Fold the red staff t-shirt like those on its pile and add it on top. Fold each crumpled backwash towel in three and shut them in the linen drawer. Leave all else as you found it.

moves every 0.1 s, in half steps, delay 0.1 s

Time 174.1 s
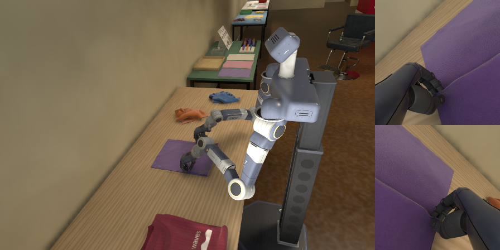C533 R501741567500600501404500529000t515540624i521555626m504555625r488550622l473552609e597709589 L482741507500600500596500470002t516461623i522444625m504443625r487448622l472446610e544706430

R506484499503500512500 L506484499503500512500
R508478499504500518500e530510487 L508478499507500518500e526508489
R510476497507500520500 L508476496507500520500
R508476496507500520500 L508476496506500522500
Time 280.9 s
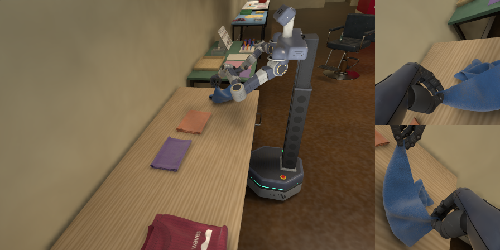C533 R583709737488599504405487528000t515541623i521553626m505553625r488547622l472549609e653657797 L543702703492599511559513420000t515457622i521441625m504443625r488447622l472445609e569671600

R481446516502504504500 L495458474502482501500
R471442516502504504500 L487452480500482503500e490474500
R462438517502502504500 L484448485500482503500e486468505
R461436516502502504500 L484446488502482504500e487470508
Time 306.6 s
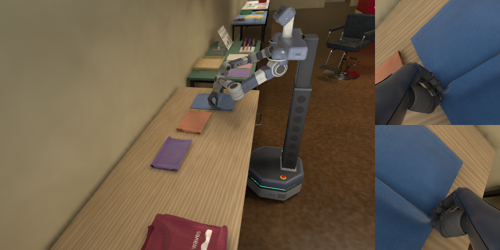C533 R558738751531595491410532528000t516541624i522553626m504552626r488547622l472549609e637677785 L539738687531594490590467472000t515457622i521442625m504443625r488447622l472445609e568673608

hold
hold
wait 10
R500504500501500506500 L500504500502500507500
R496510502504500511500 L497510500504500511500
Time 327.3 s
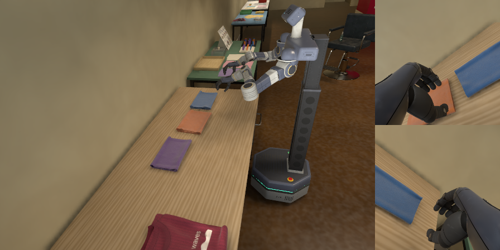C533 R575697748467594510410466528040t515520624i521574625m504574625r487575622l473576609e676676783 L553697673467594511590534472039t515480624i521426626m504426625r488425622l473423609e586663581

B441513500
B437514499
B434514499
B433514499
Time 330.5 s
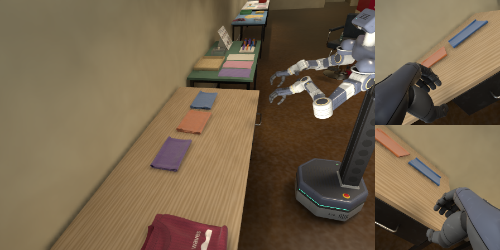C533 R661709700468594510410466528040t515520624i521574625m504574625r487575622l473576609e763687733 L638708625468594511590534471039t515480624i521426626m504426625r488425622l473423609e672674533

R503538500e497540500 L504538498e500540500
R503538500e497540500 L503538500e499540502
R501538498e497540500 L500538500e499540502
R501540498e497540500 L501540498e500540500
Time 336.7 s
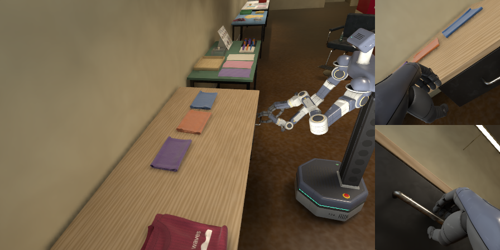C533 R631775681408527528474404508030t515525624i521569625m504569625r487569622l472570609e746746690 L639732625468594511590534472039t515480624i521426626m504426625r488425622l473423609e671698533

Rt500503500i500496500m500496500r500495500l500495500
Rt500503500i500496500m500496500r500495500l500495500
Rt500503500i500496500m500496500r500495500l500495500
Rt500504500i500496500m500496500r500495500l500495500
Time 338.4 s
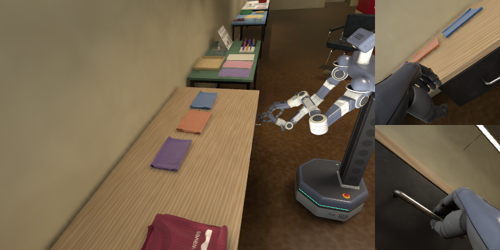C533 R631776681408528529473404508000t516541623i522551624m504549623r487552622l472557610e745746690 L638732625468594511590534472039t515480624i521426626m504426625r488425622l473423609e671699533

Rt505533482m501495498l502493498
Rr501495498
hold
hold
Re508506486
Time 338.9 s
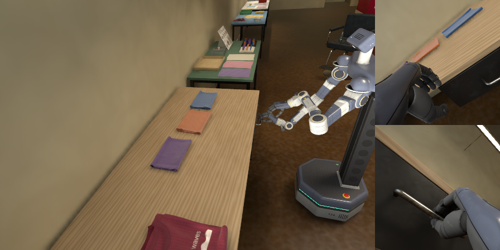C533 R631776681408528529473404507000t516542623i522550624m504547623r487550621l472557610e745746690 L638732625468594511590534472039t515480624i521426626m504426625r488425622l473423609e671698533

Re515512476
Rt505534481m500494497e515512474
Rl503493498e513510472
Ri497482491e513510472
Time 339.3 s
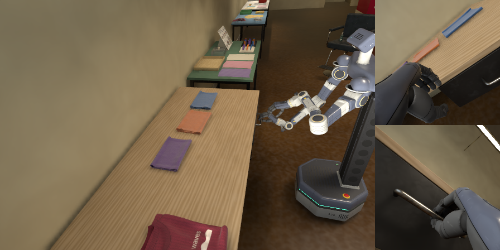C533 R631776681408528529473404507000t515542623i522550624m504547623r487550621l472557610e748748686 L638732625468594511590534472039t515480624i521426626m504426625r488425622l473423609e671698533

Re512510474
Rl503493497e509508474
Re506506475
Re505506476
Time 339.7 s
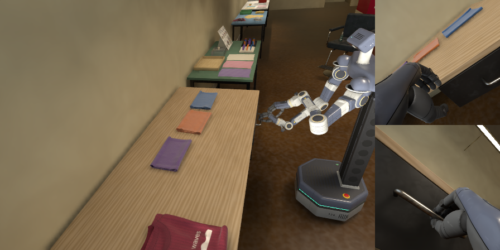C533 R631776681408528529473404507000t515542623i522550624m503546623r487550621l472556610e751750681 L638732625468594511590534472039t515480624i521426626m504426625r488425622l473423609e671698533

Rm502494497l502494498e505506476
Ri497482491e505504476
Re504504478
Rr501497499e503502480
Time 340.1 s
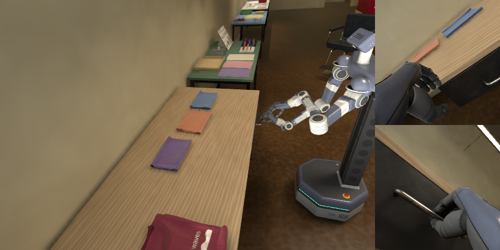C533 R631776681408528529473404507000t516542623i522550624m506546623r487550621l472556610e752751676 L638732625468594511590534472039t515480624i521426626m504426625r488425622l473423609e671698533

R510494497
R516496495
R519496494l503494498
R520496493
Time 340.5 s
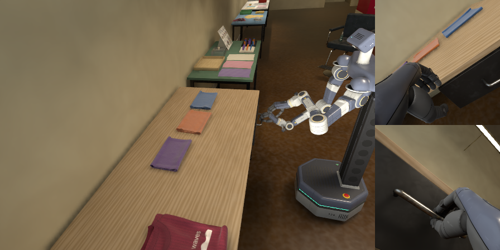C533 R632776681408528528473404507000t516542623i522550624m506546623r488550621l472556610e754752673 L638732625468594511590534472039t515480624i521426626m504426625r488425622l473423609e671698533

R519496494
R520496493
R530496490
R542496487
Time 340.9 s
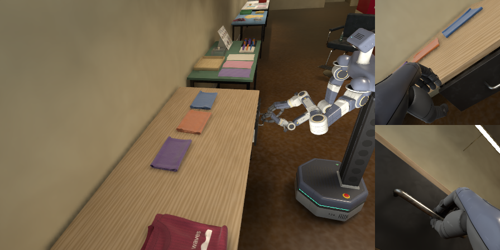C533 R636776680408528529473404507000t516542623i522550624m506546623r488550621l473557610e758752672 L638732625468594511590534472039t515480624i521426626m504426625r488425622l473423609e671698533

R548496486r500496498
R549496484
R546496485t504534482
R546496485
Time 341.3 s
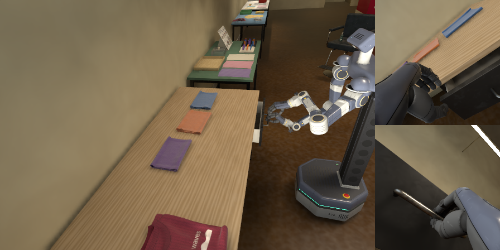C533 R646776677408528529473404507000t516542623i522550624m506546623r487550621l473557610e767753669 L639732625468594511590534472039t515480624i521426626m504426625r488425622l473423609e671698533

R546496485
R548496486t504534481
R548496486
R546496485
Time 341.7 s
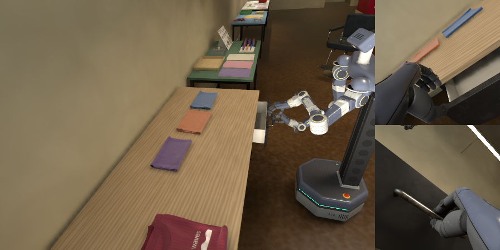C533 R655776674408528528473404507000t516542623i522550624m506546623r487550621l473557610e776752665 L638732625468594511590534472039t515480624i521426626m504426625r488425622l473423609e671698533

R546496485e537494497
R546496485e536492505
R548496483e536492505
R548496483l503494497e535490506
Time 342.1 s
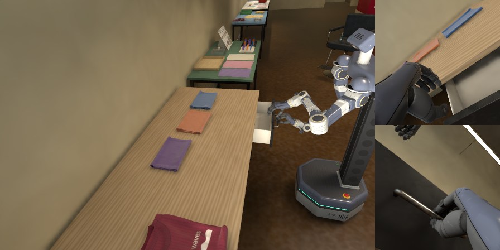C533 R665776671408528528473404507000t516542623i522550624m506546623r487550621l473557610e785751664 L638732625468594511590534472039t515480624i521426626m504426625r488425622l473423609e671698533

R546496485e533490509
R546496485e532490514
R546496485l502495498e530490517
R546496485e528488519
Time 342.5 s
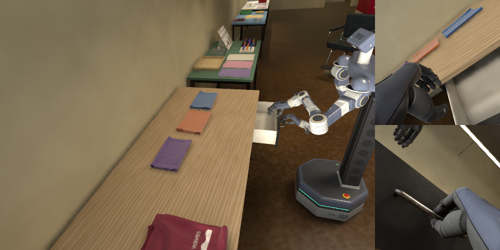C533 R674776668408528528473404507000t516542623i522550624m506546623r487550621l473557609e792749666 L639732625468594511590534472039t515480624i521426626m504426625r488425622l473423609e671699533

R546496485e524488521
R545496483e522488521
R530496490e514494515
hold
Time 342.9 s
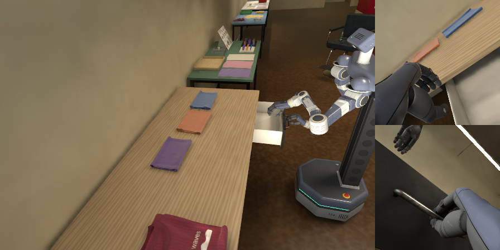C533 R683776665408528528473404507000t516542623i522550624m506546623r487549621l473557609e798746670 L639732625468594511590534471039t515480624i521426626m504426625r488425622l473423609e671698533

hold
R501496498
R504496498
R511496496
R520496493e508494509
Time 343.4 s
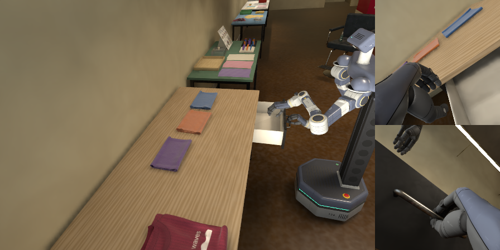C533 R684776665408528528473404507000t516542623i522550624m506546623r487549621l473557609e799746671 L638732625468594511590534472039t515480624i521426626m504426625r488425622l473423609e671699533

R526496492e509494514
R527496490e509494514
R524496491e508494513
R524496491l503495498e508494513
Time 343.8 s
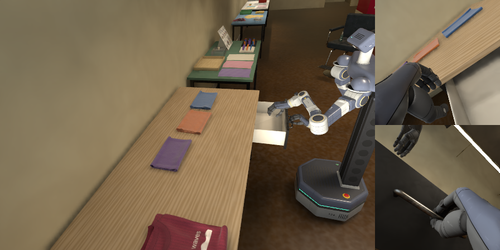C533 R689776663408528528473404507000t516542623i522550624m506546623r487549621l473557609e801745674 L639732625468594511590534472039t515480624i521426626m504426625r488425622l473423609e671698533

R526496492e508494513
R527496490e506494515
R527496490t504534482l502496498e506494515
R524496491e505496514
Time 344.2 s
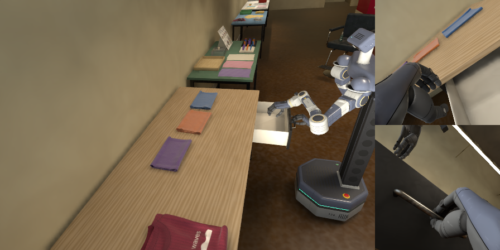C533 R693776662408528528473404507000t516542623i522550624m506546623r487549621l473557609e802743677 L638732625468594511590534472039t515480624i521426626m504426625r488425622l473423609e671698533

R516496495
R508496496
Rt504534481l502496499
hold
R504496498
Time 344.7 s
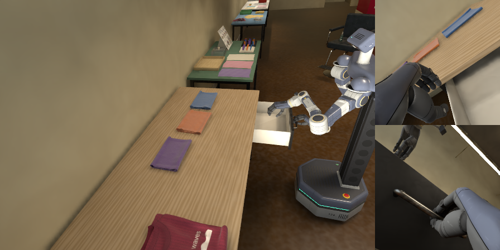C533 R696776661408528528473404508000t516542623i522550624m506546623r487549621l473557609e803743679 L638732625468594511590534472039t515480624i521426626m504426625r488425622l473423609e671698533

R511496496
R520496493
R527496490
R527496490
R526496492
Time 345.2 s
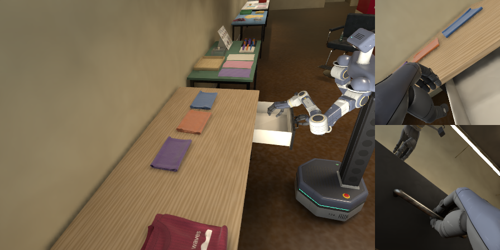C533 R699776660408528528473404508000t516542623i522550624m506546623r487549621l473557609e804742679 L638732625468594511590534472039t515480624i521426626m504426625r488425622l473423609e671698533

R524496491
R526496492
R526496492
R518496493
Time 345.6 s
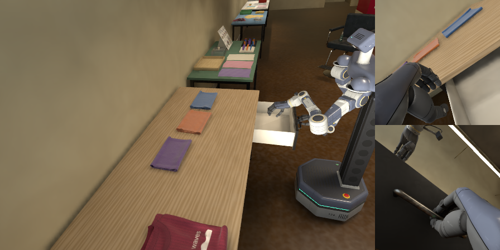C533 R703776659408528528474404508000t516542623i522550624m506546623r487549621l473557609e806741680 L638732625468594511590534471039t515480624i521426626m504426625r488425622l473423609e671698533

hold
R504496498
hold
R504496498
R511496496
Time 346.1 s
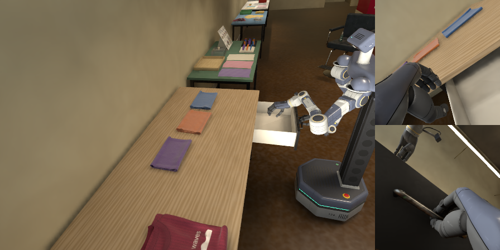C533 R705776658408527528474404508000t516542623i522550624m506546623r487549621l473557609e807740680 L638732625468594511590534472039t515480624i521426626m504426625r488425622l473423609e671698533

R520496493
R527496490
R527496490
R526496492
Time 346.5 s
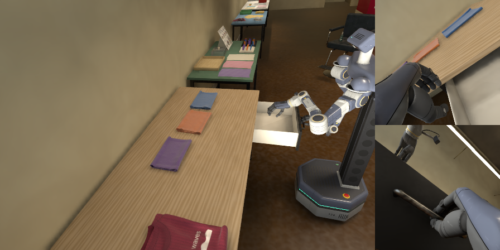C533 R709776657408527528474404508000t516542623i522550624m506546623r487549621l473557609e808739681 L639732625468594511590534472039t515480624i521426626m504426625r488425622l473423609e671698533

R524496491
R518496493l501496498
hold
R504496498
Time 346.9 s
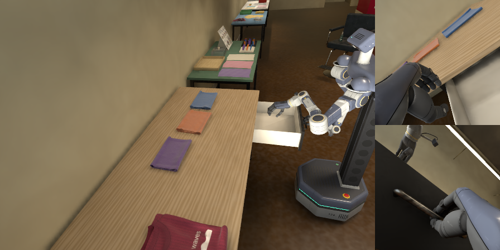C533 R712776656408527528474404508000t516542623i522550624m506546623r487549621l473557608e809738681 L639732625468594511590534471039t515480624i521426626m504426625r488425622l473423609e671698533

Rl502496499
Rt502528486i498485493m499495497r501497499l502497499
Rt501511496i499494498m499498499r500499500l501499500
Rt500499500i500501500m500501500r500501500l500501500
Rt500498500i501502500m501502500r500502500l499502500
Rt500498499i501503499m501504500r500504500l500503500
Rt500497499i500504499m501505500r500505500l500505500
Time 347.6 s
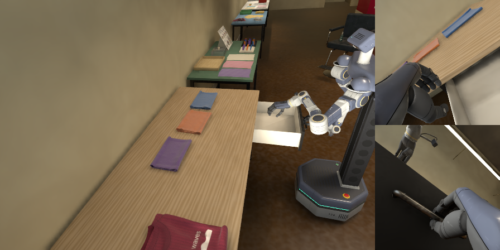C533 R713775656408527528474404508000t516538624i521551625m507547623r487551621l472558608e809738681 L639732625468594511590534472039t515480624i521426626m504426625r488425622l473423609e671698533

Rt500489500i501513501m501515502r500513500l500510501
Rt499478500i500521501m500522502r500522500l499516501
Rt499482501m499516502l500513501
Rt499490501i499512501m498514501r500511500l500509500
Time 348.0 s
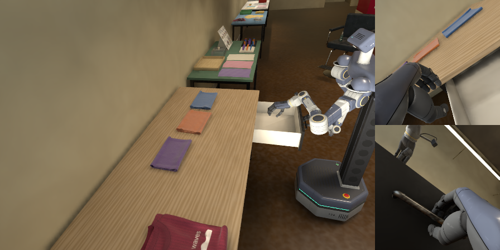C533 R713775656408527528474404508028t515523624i522567625m507565625r487568622l472572609e809738681 L639732625468594511590534472039t515480624i521426626m504426625r488425622l473423609e671698533

Ri499505500m497507500r500504500
Rt500501500
hold
hold
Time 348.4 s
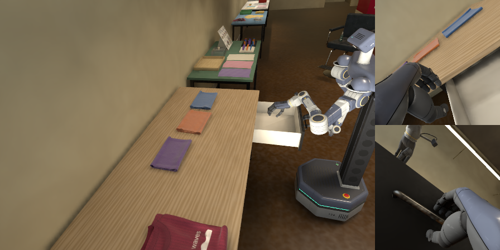C533 R713776656408527528474404508041t515519624i521575625m504575625r487575622l472577609e809738681 L639732625468594511590534472039t515480624i521426626m504426625r488425622l473423609e671698533

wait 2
R512498497t500492500i500507500m500508500r500508500l501508500 Lt500508500i500492500m500493500r500492500l500495500
R525498493t500486500i500514500m500514500r500514500l501512500e511492496 Lt500515500i500485500m500485500r500485500l500486500
R529498491
R529500491 Ll500492499
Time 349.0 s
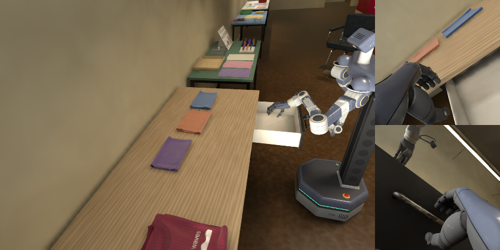C533 R716775655408527528474404508060t515510624i521585625m504584625r487585622l472587610e810738681 L639732625468594511590534471059t515490624i521416626m504416625r488415622l472413609e671698533

R529500491i500502500l500502499
R525494493
R516464499500500497500
R505432504e538464519
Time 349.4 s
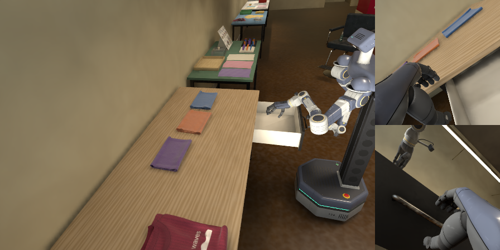C533 R721774653408528528473404508069t515505624i521589625m504588625r487589622l473588610e812736681 L639732625468594511590534472069t515495624i521411626m504411625r488411622l473411609e671698533

R500418507500500497500l499504499e540458520
R500416507498500496500e536456522
R502416507498500496500e530456523
R498418509498500496500e518464533 L500498500
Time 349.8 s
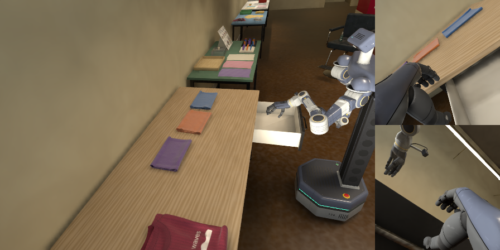C533 R721756655409532528470405509069t515505624i521589625m504588625r487589622l472590609e821727686 L639732625468594511590534472069t515495624i521411626m504411625r488411622l473411609e671698533

R480426513498500493500e503476540 L493496500
R463436520497500488500 L484492501
R454442521496500485500 L479490502498498499500
R453442523495500486500 L479490502
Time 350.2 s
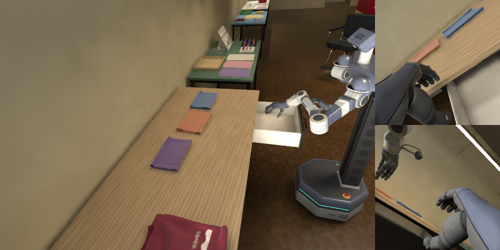C533 R715741658412540527462408511069t515505624i521589625m504588625r487589622l472591609e823720692 L636731625468594511590534472069t515495624i521411626m504411625r488411622l473411609e671698533

R455440524495500486500 L482492501
R453444523495500484500 L479492502498500499500
R439458525494502481500e507522433 L475490504500500497500
R428474526494502478500e495546396 L470490503500500497500
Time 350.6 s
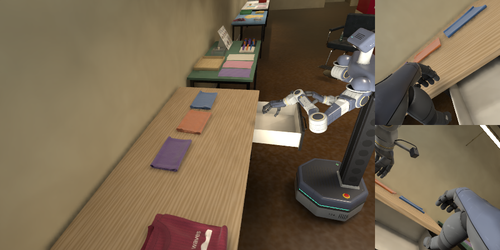C533 R705730663418552526451414515069t515505624i521589625m504588625r487589622l472591609e826718690 L631730626469595509590532472069t515495624i521411626m504411625r488411622l473411609e670696534

R436482522494500481500e480554393 L473492503500500497500
R447484518495498486500e464556411 L479492502500500497500
R451484519494500488500e443562450 L483492502500500497500
R449484522495500486500e412578502 L480492503
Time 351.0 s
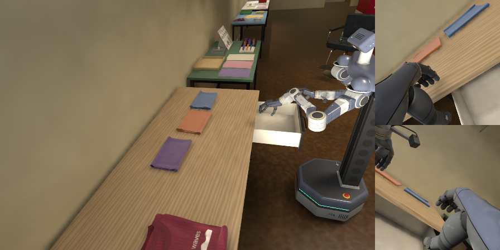C533 R691726668426563524440422519069t515505624i521589625m504588625r487589622l472591609e822729669 L625728626471595509591530472069t515495624i521411626m504411625r488411622l473411609e669694535

R442486521496500485500e384584526 L478494503500500497500
R438488519493500482500e369578512 L476494505
R432486521493500480500 L472490504500500497500
R425484524494498478500 L470490503498500496500
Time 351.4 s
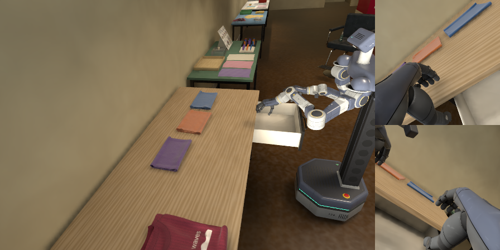C533 R678723673435573521431431522069t515505624i521589625m504588625r487589622l472591609e798746670 L620727628474596509592528471069t515495624i521411626m504411625r488411622l473411609e668693537

R418488524495498476500 L468492503498500496500e491484516
R414496526494500478500 L468496506500500497500e492488514
R414502526493500480500 L470498507500500497500e492492517
R414504528493500480500 L470498507498500496500
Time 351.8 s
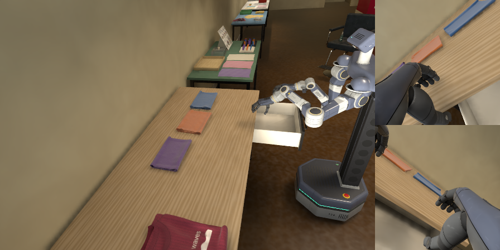C533 R660723678448584516420446525069t515505624i521589625m504588625r487589622l472591609e762753667 L612726628477597507593524471069t515495624i521411626m504411625r488411622l473411609e666690539

R414502528493500480500 L470498507498500496500
R414504528494502481500 L470498507500500497500
R413504527494502481500 L468498509500500497500
R413504527494500481500 L468498506498500496500
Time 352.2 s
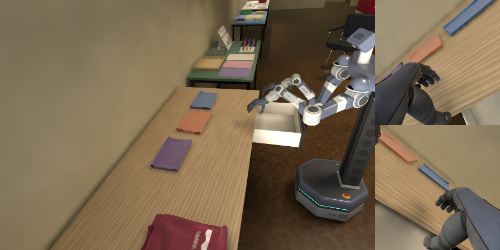C533 R641724684463592512412461527069t515505624i521589625m504588625r487589622l472591609e737747668 L605726630480598506593521471069t515495624i521411626m504411625r488411622l473411609e665689543

R414504528494500481500 L468496506498500496500
R414506528494502481500 L470496507500500497500
R413506527494502481500 L470498507500500497500e492490524
R417506528494500481500 L471498506500500497500
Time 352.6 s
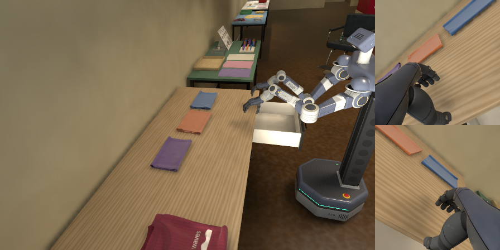C533 R622725690478597507407477529069t515505624i521589625m504588625r487589622l472591609e718734671 L598726632483598505594517471069t515495624i521411626m504411625r488411622l473411609e663688548

R448504519 L482498504500500497500
R484502508
hold
hold
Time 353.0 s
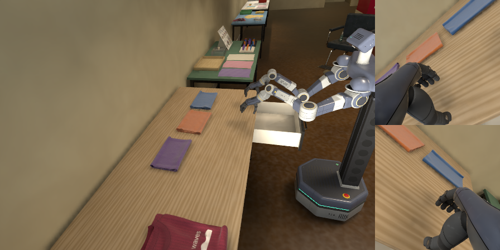C533 R612726693485599505405485529069t515505624i521589625m504588625r487589622l472591609e708724674 L594726632485599505594515471069t515495624i521411626m504411625r488411622l473411609e662686551

R501500498500500500500
hold
L500500503
L499500502
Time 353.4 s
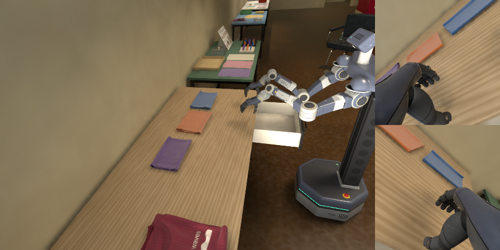C533 R612726692485599505405484529069t515505624i521589625m504588625r487589622l472591609e708724674 L594726632485599505594516471069t515495624i521411626m504411625r488411622l473411609e662687551

hold
L502500501
hold
hold
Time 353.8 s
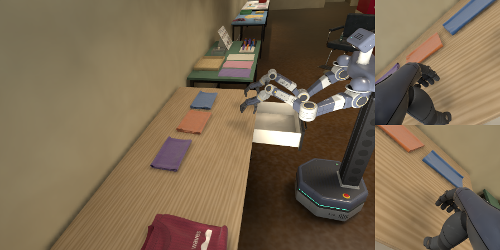C533 R612726692485599505405484529069t515505624i521589625m504588625r487589622l472591609e708724674 L594727633485599505594516471069t515495624i521411626m504411625r488411622l473411609e662687552

L503498500 B501499500
B506497500
B514493500
R499502504 B522489500
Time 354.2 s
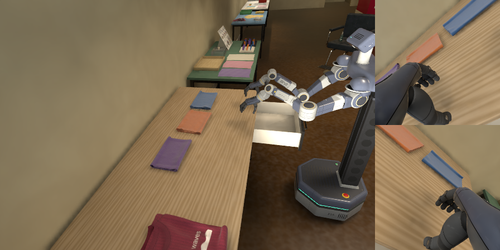C533 R612726693485599505406484529069t515505624i521589625m504588625r487589622l472591609e707724674 L593726633485599505594516471069t515495624i521411626m504411625r488411622l473411609e661687552

B530484500
B536481501
B542478501
B546476500
